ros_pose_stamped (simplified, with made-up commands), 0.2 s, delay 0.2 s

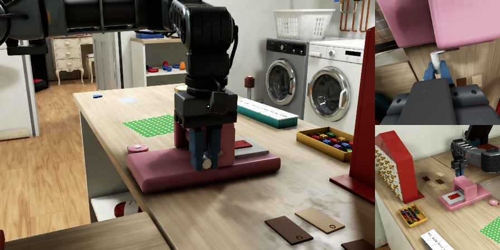R 656 -324 74, 0 5 -100, 100 -4 0, 18. Camera 389 -886 328, 37 88 -29, 92 -39 -1
pose: {position: {x: 0.6558, y: -0.3236, z: 0.0741}, orientation: {x: -0.721, y: -0.692, z: -0.019, w: 0.018}}
gripper: {position: 0.0180}

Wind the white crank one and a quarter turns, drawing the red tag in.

pose: {position: {x: 0.6566, y: -0.3238, z: 0.0740}, orientation: {x: -0.718, y: -0.695, z: -0.019, w: 0.019}}
gripper: {position: 0.0379}
